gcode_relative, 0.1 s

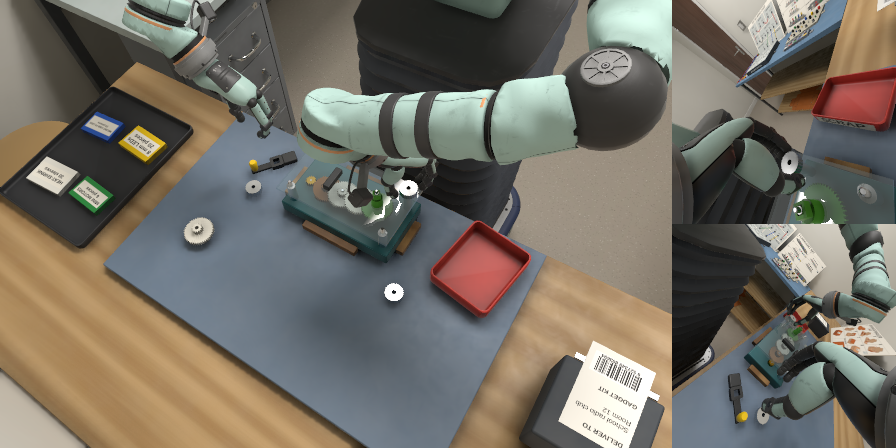R 392 -170 958, 0 0 -100, 0 100 0, 35, tips 13 16 105, 18 63 106, 3 63 106. L 355 89 918, 0 0 -100, 82 -57 0, 31, tips 12 -17 104, 18 -61 105, 4 -61 105. Base. Camera 734 285 1558, -37 -34 -86, -55 83 -10

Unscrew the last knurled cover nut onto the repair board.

T1 G91 G1 X0.0 Y0.0 Z0.0 A0.0 B0.0 C0.0 S34.5
T2 G91 G1 X0.0 Y0.0 Z0.0 A0.0 B0.0 C0.0 S20.8
